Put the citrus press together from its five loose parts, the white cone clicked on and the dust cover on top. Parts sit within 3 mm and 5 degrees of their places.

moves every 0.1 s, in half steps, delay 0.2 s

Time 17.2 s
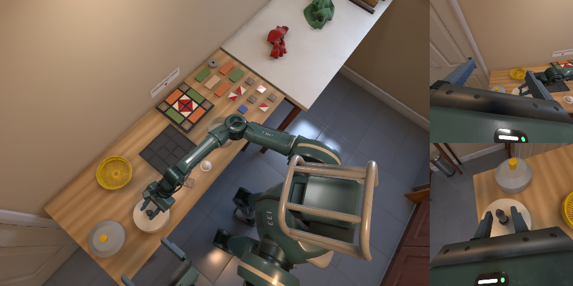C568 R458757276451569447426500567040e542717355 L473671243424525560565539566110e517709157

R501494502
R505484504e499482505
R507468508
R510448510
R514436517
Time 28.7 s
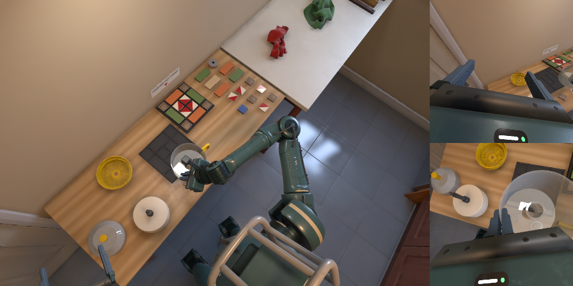C568 R490736306446583511521500598004e583696345 L431671243451525583584539538110e442709147

R447472415500490500500
R444476415500490500500
R444480415501490502500
R447486420501490502500
R457490433500492500500
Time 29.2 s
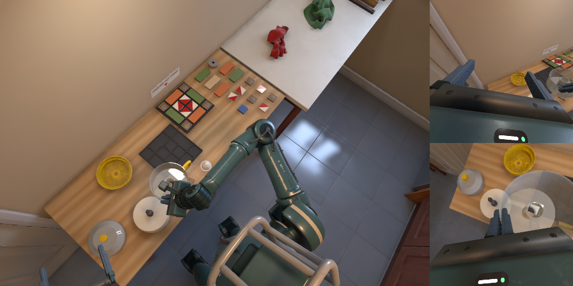C568 R474729283445583507512500599004e558689337 L431671243451525583584538538110e442709147

R469496451500494500500
R481498472
R493498488501498502500
R498498497
hold
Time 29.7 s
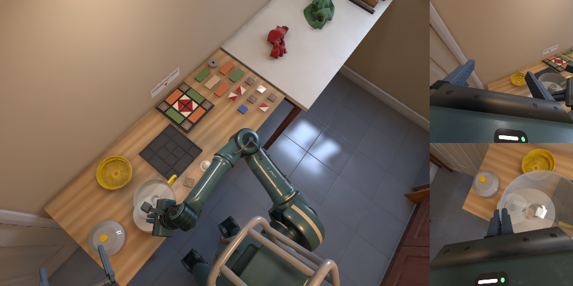C568 R465727269445583504507500600004e542687327 L431671243451525583584539538110e442709147

hold
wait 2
R491502492
R478506482
R466516469
R461528465
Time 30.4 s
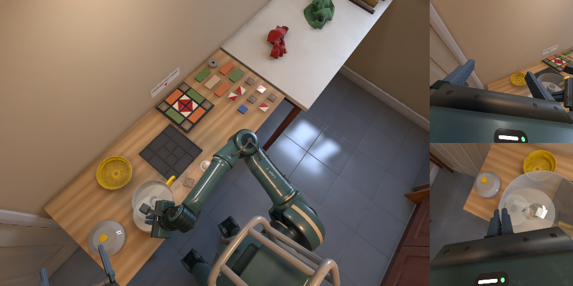C568 R464728268444583503506500600004e541687326 L431671243451525583584539538110e442709147

R470544471
R483558487
R493566495e492524498
R499566498
R502556499
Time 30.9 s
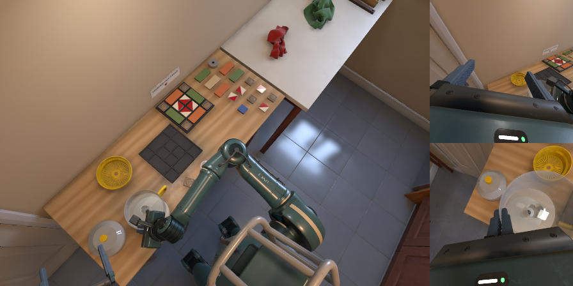C568 R456739261444583504506500600004e533691319 L431671243451525583584539538110e442709147

R502546499
R501536502
R501532502
R500526500
R502520499
